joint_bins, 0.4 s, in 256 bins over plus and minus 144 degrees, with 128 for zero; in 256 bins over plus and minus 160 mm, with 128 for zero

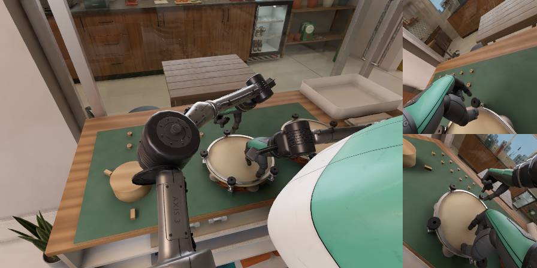R joints 118 40 -88 127 64 -84 79, 504 -30 73, -1 0 -100, 99 16 0, 21, tips 15 22 124, 15 72 125, 6 43 74, -10 40 66, -21 39 60. L joints 132 4 -109 68 81 -86 95, 684 -2 97, -1 0 -100, -83 -56 1, 19, tips 15 -23 124, 15 -70 125, 6 -43 74, -10 -40 66, -22 -39 59. Torso joints 114. Base. Camera 112 214 569, 75 -16 -64, -22 -98 -1

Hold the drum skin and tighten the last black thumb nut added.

128 128 128 128 128 128 128 58 128 127 128 128 128 128 128 128 128 128 128 128 128 128 128 128 128 128 128 128 128 128 50 128 128 128 128 128 128 128 128 128 128 128 128 128 128 128 128 128 128 128
